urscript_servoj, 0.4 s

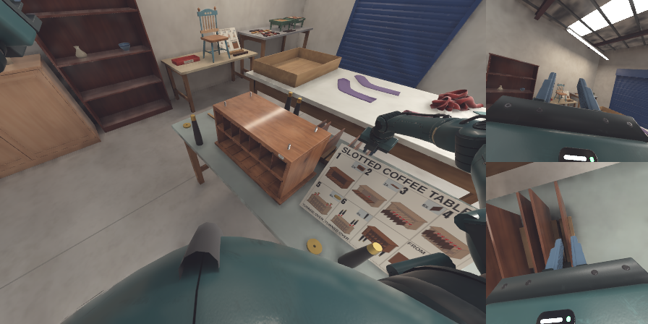R joints 82 57 -119 42 93 -46 53, 526 -663 146, 21 -36 -91, -86 -51 0, 16. L joints 72 68 -53 129 -12 -50 86, 521 260 667, 89 -9 45, -10 -100 0, 42. Torso joints 382. Base. Head -11 47. Camera 108 -15 649, 67 -13 -73, -18 -98 0
servoj([1.4244, 0.9866, -2.0729, 0.7247, 1.6273, -0.8026, 0.9202]) # right
rq_move(218) # right
servoj([1.2495, 1.1887, -0.9188, 2.2459, -0.2024, -0.8675, 1.4981]) # left
rq_move(158) # left
set_torso([0.382])
set_base([0.000, 0.000, 0.0000])
set_head([-0.1853, 0.8244])

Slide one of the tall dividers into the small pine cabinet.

servoj([1.3327, 0.9391, -2.0308, 0.6295, 1.6813, -0.7657, 0.8692]) # right
set_base([0.000, 0.000, 0.0004])
